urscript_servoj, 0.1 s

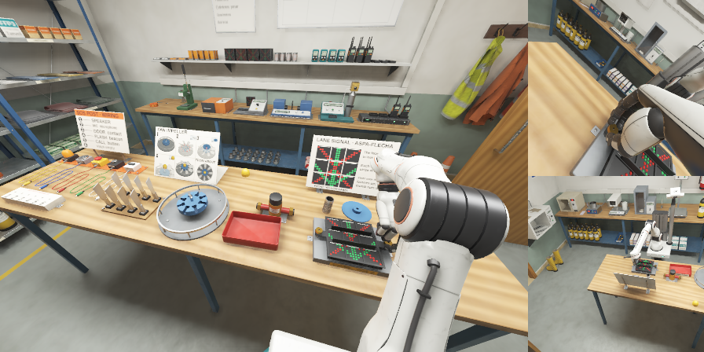R joints 13 29 84 -64 130 109, 506 -189 73, -6 -3 -100, -97 -23 6, 15, tips 22 48 176, 34 84 178, 9 85 178, -14 60 80, -31 59 72. Torso joints 453. Base. Camera 27 176 656, 79 18 -59, 23 -97 0
servoj([0.2203, 0.5099, 1.4702, -1.1246, 2.2652, 1.9026])
rq_move(226)
set_thumb([0.022, 0.048, 0.176])
set_index([0.034, 0.084, 0.178])
set_middle([0.009, 0.085, 0.178])
set_ring([-0.014, 0.060, 0.080])
set_little([-0.031, 0.059, 0.072])
set_torso([0.453])
set_base([0.000, 0.000, 0.0000])

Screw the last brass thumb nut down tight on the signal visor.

servoj([0.3236, 0.5939, 1.3390, -1.0287, 2.4548, 2.0805])
rq_move(254)
set_thumb([0.024, 0.063, 0.171])
set_index([0.032, 0.077, 0.176])
set_middle([0.009, 0.077, 0.175])
set_ring([-0.015, 0.062, 0.079])
set_little([-0.030, 0.059, 0.072])
